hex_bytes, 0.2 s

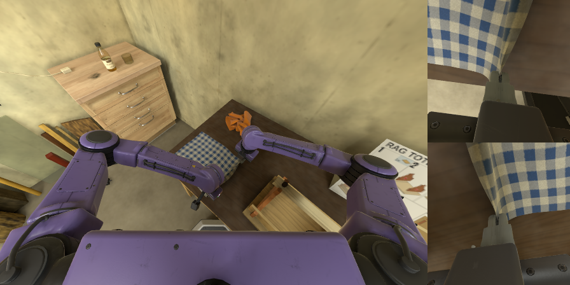R 144 658 334, -4 100 3, -72 -5 70, 2. L -19 658 170, -3 100 3, 71 4 -70, 3. Base. Head 0 56. Camera 710, 0 83 56, 100 0 0

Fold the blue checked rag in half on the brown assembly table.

8948266218327FF8F6FE078A70D6427D78078D7FCE800800800800800
